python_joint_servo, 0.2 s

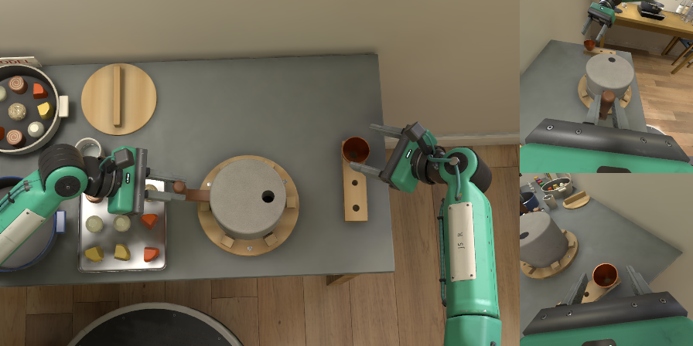R joints 33 48 -42 67 -69 63 -86, 640 -358 82, 22 74 -63, 96 -28 1, 72. L joints 11 16 -33 108 57 -66 136, 483 -35 136, 15 -81 -57, -98 -18 0, 21. Torso joints 777. Base. Camera 278 -223 1348, 21 4 -98, 20 -98 0
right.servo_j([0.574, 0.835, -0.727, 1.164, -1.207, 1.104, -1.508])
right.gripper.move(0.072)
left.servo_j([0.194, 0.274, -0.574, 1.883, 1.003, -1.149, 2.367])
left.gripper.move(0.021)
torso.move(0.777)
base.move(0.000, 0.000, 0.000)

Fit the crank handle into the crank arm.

left.servo_j([0.191, 0.275, -0.574, 1.874, 1.007, -1.143, 2.357])
left.gripper.move(0.012)
